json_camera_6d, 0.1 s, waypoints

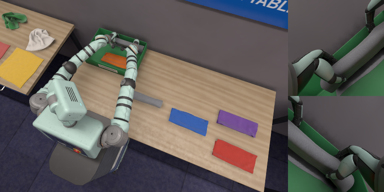R -63 -404 1276, -1 1 100, 37 -93 1, 29, tips 12 10 105, 20 51 107, 4 52 106. L -214 -457 1294, 25 10 96, -37 93 0, 29, tips 13 -9 105, 18 -52 106, 4 -51 106. Base. Camera 1122, 0 -34 -94
{"right": {"position": [-0.063, -0.404, 1.276], "rotation": [-0.930, -0.369, -0.007, 0.368, -0.930, 0.012], "gripper": 0.029, "thumb": [0.012, 0.010, 0.105], "index": [0.020, 0.051, 0.107], "middle": [0.004, 0.052, 0.106]}, "left": {"position": [-0.214, -0.457, 1.294], "rotation": [0.896, 0.356, -0.267, -0.369, 0.929, 0.002], "gripper": 0.029, "thumb": [0.013, -0.009, 0.105], "index": [0.018, -0.052, 0.106], "middle": [0.004, -0.051, 0.106]}, "base": [0.000, 0.000, 0.000]}

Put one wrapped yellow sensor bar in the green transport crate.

{"right": {"position": [-0.067, -0.386, 1.300], "rotation": [-0.930, -0.368, -0.008, 0.368, -0.930, 0.013], "gripper": 0.014, "thumb": [0.015, 0.042, 0.097], "index": [0.017, 0.034, 0.099], "middle": [0.004, 0.042, 0.102]}, "left": {"position": [-0.218, -0.440, 1.318], "rotation": [0.896, 0.355, -0.267, -0.368, 0.930, 0.002], "gripper": 0.015, "thumb": [0.015, -0.041, 0.098], "index": [0.017, -0.034, 0.099], "middle": [0.004, -0.041, 0.101]}, "base": [0.000, 0.001, 0.000]}
